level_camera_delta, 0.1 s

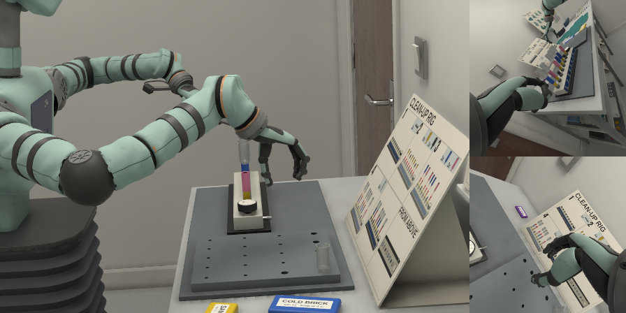R 62 423 1418, 6 100 2, 95 -7 31, 44, tips 13 11 105, 20 67 106, 6 67 105. L -120 431 1946, 17 97 -20, -62 26 74, 0, tips 28 -65 80, 24 -92 102, 5 -34 53. Base. Camera 576, -2 26 97, 100 7 0

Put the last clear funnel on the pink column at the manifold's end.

R515510454500500500499t500500500i500500500m500500500 L500500500t500499500i500500500m500499500
